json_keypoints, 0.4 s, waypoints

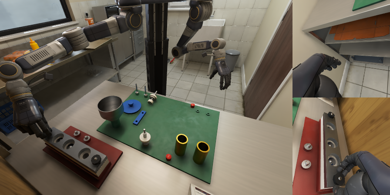R 475 -657 919, 1 0 -100, 96 29 1, 28, tips 15 27 124, 24 72 125, 6 69 126, -10 40 66, -21 39 59. L 303 269 832, -9 0 -100, -100 0 9, 96, tips 15 12 123, 21 -106 124, 4 -106 125, -13 -107 122, -28 -104 102. Base. Camera 898 -341 1321, -76 17 -63, 26 96 -6
{"right": {"points": [474.0, -657.5, 1039.0, 452.0, -664.4, 918.8, 497.8, -650.5, 919.2], "thumb": [14.9, 27.3, 123.9], "index": [23.6, 71.6, 125.2], "middle": [6.2, 68.8, 125.5], "ring": [-9.8, 39.8, 66.0], "little": [-20.9, 38.6, 59.2]}, "left": {"points": [313.7, 268.7, 952.0, 245.1, 269.0, 837.7, 360.6, 268.7, 827.2], "thumb": [15.1, 12.0, 123.1], "index": [21.1, -105.7, 124.2], "middle": [4.0, -106.2, 125.3], "ring": [-12.5, -106.9, 121.5], "little": [-28.1, -104.4, 102.2]}, "base": [0.0, 0.0, 0.000]}

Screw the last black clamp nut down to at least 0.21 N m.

{"right": {"points": [473.3, -657.1, 1039.6, 450.5, -655.7, 919.6, 496.4, -658.7, 919.6], "thumb": [15.4, 30.6, 123.4], "index": [23.6, 70.2, 125.2], "middle": [6.3, 67.8, 124.9], "ring": [-9.9, 39.9, 66.3], "little": [-20.7, 38.6, 59.2]}, "left": {"points": [312.6, 269.0, 952.3, 244.1, 269.3, 838.0, 359.6, 269.0, 827.6]}}
